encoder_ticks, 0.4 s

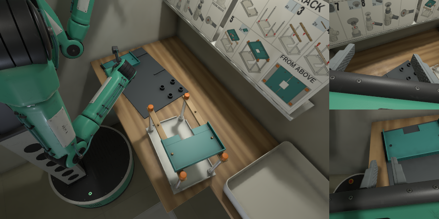R joints -10 3 -33 108 43 -73 115, 323 101 912, -5 78 -62, 100 6 0, 27. L joints 15 -4 2 135 25 -93 157, 556 155 1233, 75 -45 -48, -54 -84 -6, 110. Torso joints 848. Base. Camera 137 -609 1610, 34 44 -83, 84 -54 6
1938,2082,1677,3272,2540,1215,3351,27,2215,2005,2068,3579,2336,987,3837,110,848,0,0,2048

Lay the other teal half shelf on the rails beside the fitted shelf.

1975,2003,1628,3138,2492,1270,3327,26,2215,2005,2068,3580,2337,988,3837,110,848,0,0,2048
